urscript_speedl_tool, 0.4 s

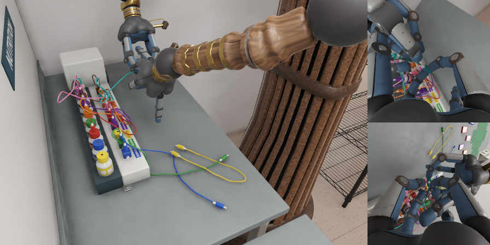R -136 476 886, 22 77 -60, -49 -45 -75, 28, tips 0 -24 179, 24 0 179, 0 24 179, -24 0 179. L -123 523 859, -32 64 69, 91 0 42, 7, tips 0 12 161, 129 0 171, 0 -14 161, -129 0 171. Base. Camera 1562, 0 63 78, 100 -1 0

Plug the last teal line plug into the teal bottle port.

speedl(in_tool([0.001, 0.000, 0.000, 0.00, 0.00, 0.00]), a=5) # right
rq_move(219) # right
set_thumb([0.000, 0.000, 0.000]) # right
set_index([0.000, 0.000, 0.000]) # right
set_middle([0.000, 0.000, 0.000]) # right
set_ring([0.000, 0.000, 0.000]) # right
speedl(in_tool([0.000, 0.000, 0.000, 0.00, 0.00, 0.00]), a=5) # left
rq_move(255) # left
set_thumb([0.000, 0.000, 0.000]) # left
set_index([0.000, 0.000, 0.000]) # left
set_middle([0.000, 0.000, 0.000]) # left
set_ring([0.000, 0.000, 0.000]) # left
set_base([0.000, 0.000, 0.000])
